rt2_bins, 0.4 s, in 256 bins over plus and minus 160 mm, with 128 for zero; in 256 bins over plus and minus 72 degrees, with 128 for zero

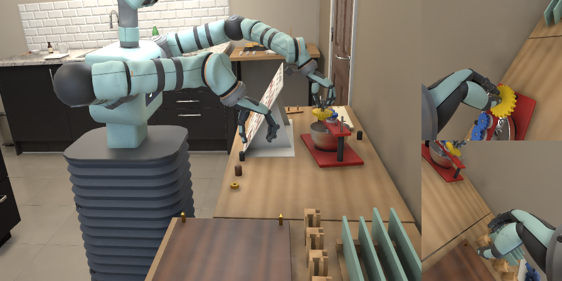R 450 -369 252, 0 0 -100, 98 20 0, 46, tips 12 10 105, 20 68 106, 5 69 105. L 651 20 210, -1 1 -100, -96 30 1, 3, tips 13 -31 104, 20 -45 105, 5 -48 105. Base. Camera 489 -1271 605, -15 92 -36, 99 14 -7

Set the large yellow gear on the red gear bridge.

0 128 128 128 128 128 128 108 128 128 128 128 128 128 128 128 128 166 158 130 127 128 131 255 128 128 128 128 128 128 128 128 128 128 128 128
